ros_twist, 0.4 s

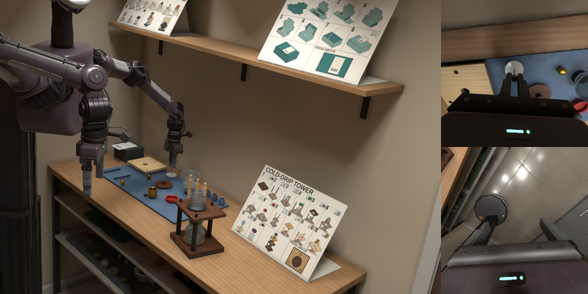R 269 -394 416, 0 0 -100, 0 -100 0, 110. L 381 637 76, 0 0 -100, 56 -83 0, 12. Base. Camera 601 -1652 997, 0 94 -33, 99 3 10

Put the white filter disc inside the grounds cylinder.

right_twist: {linear: {x: 0.000, y: 0.001, z: 0.000}, angular: {x: 0.00, y: 0.00, z: 0.00}}
right_gripper: {position: 0.110}
left_twist: {linear: {x: 0.022, y: -0.083, z: 0.174}, angular: {x: 0.00, y: 0.00, z: -0.18}}
left_gripper: {position: 0.000}
cmd_vel: {linear: {x: 0.000, y: 0.000}, angular: {z: 0.000}}
